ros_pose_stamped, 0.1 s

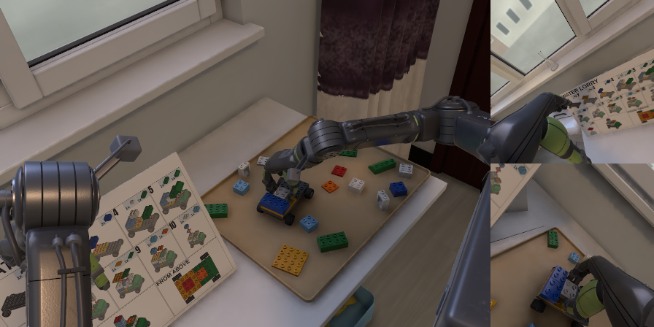R 497 -241 62, 0 0 -100, 100 -4 0, 29, tips 14 24 124, 24 67 126, 5 68 125, -10 43 56, -22 42 51. L 533 248 366, 0 0 -100, -100 0 0, 96, tips 15 12 123, 21 -106 124, 4 -106 125, -13 -107 122, -28 -104 102. Base. Camera 116 385 835, 45 -59 -67, -84 -53 -9
right_pose: {position: {x: 0.4966, y: -0.2412, z: 0.0618}, orientation: {x: 0.721, y: 0.692, z: 0.002, w: 0.001}}
right_gripper: {position: 0.0286}
right_thumb: {thumb_x: 0.0139, thumb_y: 0.0237, thumb_z: 0.1243}
right_index: {index_x: 0.0235, index_y: 0.0672, index_z: 0.1256}
right_middle: {middle_x: 0.0050, middle_y: 0.0675, middle_z: 0.1253}
right_ring: {ring_x: -0.0100, ring_y: 0.0426, ring_z: 0.0561}
right_little: {little_x: -0.0220, little_y: 0.0421, little_z: 0.0510}
left_pose: {position: {x: 0.5327, y: 0.2484, z: 0.3657}, orientation: {x: 0.707, y: -0.707, z: -0.001, w: 0.001}}
left_gripper: {position: 0.0960}
left_thumb: {thumb_x: 0.0151, thumb_y: 0.0120, thumb_z: 0.1231}
left_index: {index_x: 0.0211, index_y: -0.1056, index_z: 0.1242}
left_middle: {middle_x: 0.0040, middle_y: -0.1062, middle_z: 0.1253}
left_ring: {ring_x: -0.0125, ring_y: -0.1069, ring_z: 0.1215}
left_little: {little_x: -0.0281, little_y: -0.1044, little_z: 0.1022}
base: {forward: 0.0000, left: 0.0000, turn_left: 0.000}

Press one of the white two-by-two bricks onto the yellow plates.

right_pose: {position: {x: 0.4959, y: -0.2410, z: 0.0619}, orientation: {x: 0.722, y: 0.692, z: 0.001, w: 0.000}}
right_gripper: {position: 0.0372}
right_thumb: {thumb_x: 0.0144, thumb_y: 0.0183, thumb_z: 0.1243}
right_index: {index_x: 0.0235, index_y: 0.0732, index_z: 0.1256}
right_middle: {middle_x: 0.0050, middle_y: 0.0730, middle_z: 0.1253}
right_ring: {ring_x: -0.0100, ring_y: 0.0427, ring_z: 0.0574}
right_little: {little_x: -0.0213, little_y: 0.0411, little_z: 0.0526}
left_pose: {position: {x: 0.5325, y: 0.2486, z: 0.3657}, orientation: {x: 0.707, y: -0.707, z: 0.000, w: 0.001}}
